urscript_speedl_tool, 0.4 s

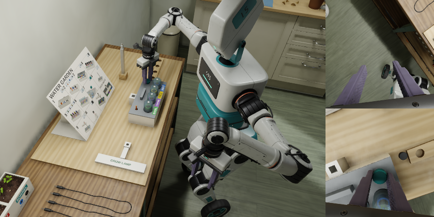R -25 1038 1251, -1 100 1, 68 0 74, 32. L 192 857 513, 0 100 0, -74 0 67, 60. Base. Camera 1148, 4 71 70, 100 -6 0

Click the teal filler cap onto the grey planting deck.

speedl(in_tool([0.000, 0.000, 0.038, 0.00, 0.00, 0.00]), a=5) # right
rq_move(206) # right
speedl(in_tool([0.000, 0.000, 0.000, 0.00, 0.00, 0.00]), a=5) # left
rq_move(135) # left
set_base([0.000, 0.000, 0.000])
